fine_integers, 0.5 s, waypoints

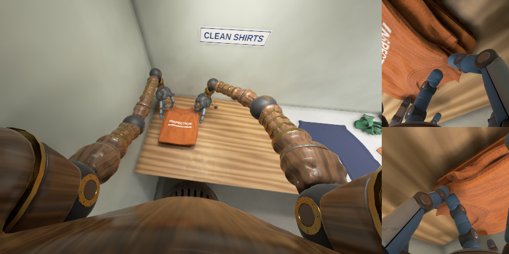R 773 0 884, -14 31 -94, -19 92 33, 0, tips 0 -5 181, 116 0 177, 0 13 182, -116 0 177. L 770 254 924, -18 -19 -96, 13 97 -21, 20, tips 0 20 179, 146 0 157, 0 -19 179, -146 0 158. Base. Head 5 60. Camera 107 7 1770, 49 4 -87, 9 -100 0
77299,-14,88441,3241,-29798,-4921,0,0,-511,18081,11604,2,17706,-20,1283,18244,-11563,2,17737,76958,25404,92429,-2195,-29487,3041,1983,0,1999,17868,14634,1,15731,-2,-1943,17897,-14555,-8,15805,0,0,0,861,10472

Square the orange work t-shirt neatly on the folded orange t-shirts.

77289,-11,88442,3241,-29802,-4916,39,0,2284,16223,11564,2,17723,-17,-3044,15060,-11524,3,17754,72785,23546,93427,4734,-30385,2095,1938,0,2077,17849,14629,1,15744,-2,-1876,17902,-14590,-9,15782,-24,2,1,852,10470
